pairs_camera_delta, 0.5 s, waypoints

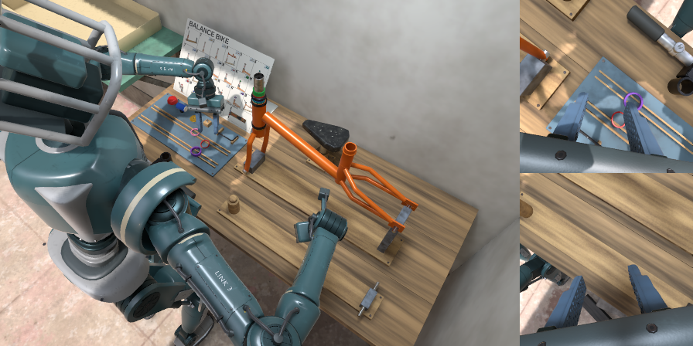R 138 162 994, -5 23 97, 99 -11 8, 54. L -177 -150 1268, -1 83 56, -98 -12 16, 45. Base. Camera 1106, 0 -57 -82

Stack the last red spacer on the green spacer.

R: position x=+0 y=+0 z=+0 | L: position x=-35 y=+28 z=+96 rotation rx=+4.0 ry=+10.9 rz=+18.3 | base forward=+0 left=+0 turn_left=+0.0
